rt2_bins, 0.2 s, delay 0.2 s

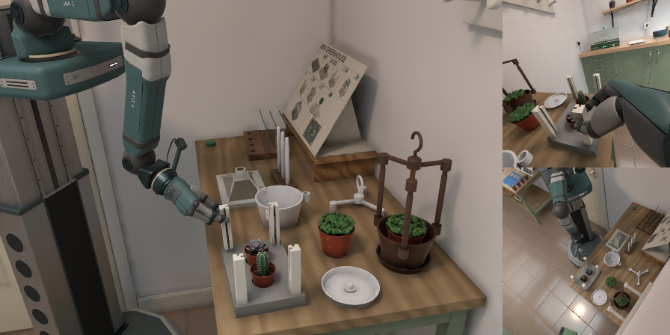R 523 -55 126, 68 42 -60, 53 -85 1, 8, tips 15 30 124, 16 61 125, 7 45 64. Base. Camera 940 -798 652, -37 82 -43, 92 39 -5

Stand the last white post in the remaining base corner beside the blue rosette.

0 128 128 125 129 126 128 255 128 128 128 128 128 128 128 128 128 128 128 128
